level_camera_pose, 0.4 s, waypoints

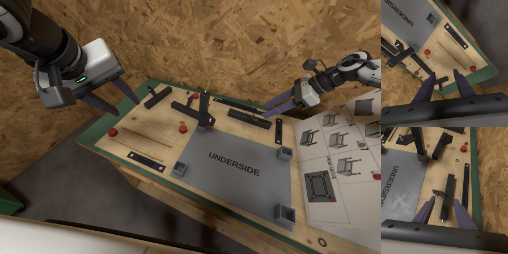R 321 392 436, -49 84 25, 41 -3 91, 56. L -182 250 298, 9 89 44, -86 29 -42, 54. Base. Head 9 49. Camera 507, 0 75 66, 100 0 0
R580598359451584525541497591056 L455562325509589544414529458054 B500500500 E500500

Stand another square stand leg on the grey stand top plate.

R582602362449582527547500588056 L427555317496597525440518422054
